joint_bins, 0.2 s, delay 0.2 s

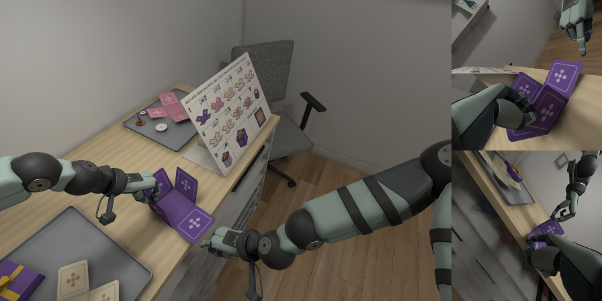R joints 109 18 50 133 13 33 -70, 331 46 27, 10 10 -99, 34 93 13, 0, tips 28 66 79, 25 92 102, 5 34 54, -8 31 49. L joints 137 77 40 127 43 -1 -84, 421 253 91, 1 -2 -100, -74 68 -2, 0, tips 13 -33 104, 19 -44 104, 4 -41 105, -8 -34 49. Torso joints 735. Base. Camera 134 12 610, 69 8 -72, 12 -99 0

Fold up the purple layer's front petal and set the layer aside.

129 137 123 113 120 93 101 0 128 128 128 128 128 128 128 128 128 128 128 128 130 141 127 132 128 131 119 0 128 128 128 128 128 128 128 128 128 128 128 128 128 128 128 128
